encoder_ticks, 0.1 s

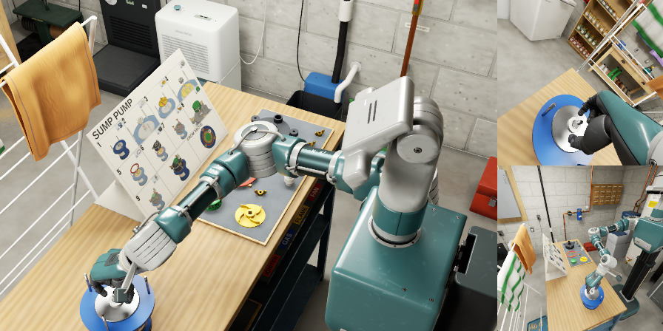R joints 77 12 -90 92 40 -78 75, 564 125 129, 1 -2 -100, 99 16 1, 25, tips 16 19 125, 15 74 125, 6 44 74, -10 41 64, -22 40 58. Torso joints 757. Base. Camera -16 620 1194, 33 -64 -70, -89 -45 -1
2919,2181,1029,3099,2506,1157,2906,25,16,19,125,15,74,125,6,44,74,-10,41,64,-22,40,58,757,0,0,2048

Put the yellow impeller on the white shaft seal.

2948,2184,1043,3112,2537,1137,2899,26,15,18,125,15,74,125,6,44,74,-10,41,65,-22,40,58,759,0,0,2048
